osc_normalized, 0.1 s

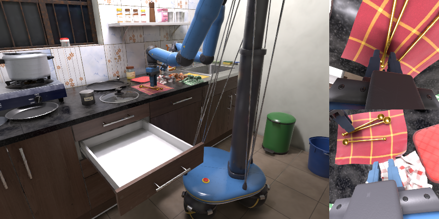R 470 -306 912, 38 56 -73, 83 -56 0, 19. L 482 -91 842, 0 0 -100, -32 -95 0, 20. Base. Camera 61 1174 1182, 25 -90 -37, -97 -25 -4

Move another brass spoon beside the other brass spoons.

[0.000, 0.000, 0.000, 0.000, 0.000, 0.000, 0.60, -0.002, -0.003, -0.007, 0.000, 0.000, 0.000, 0.57, 0.000, 0.000, 0.000]
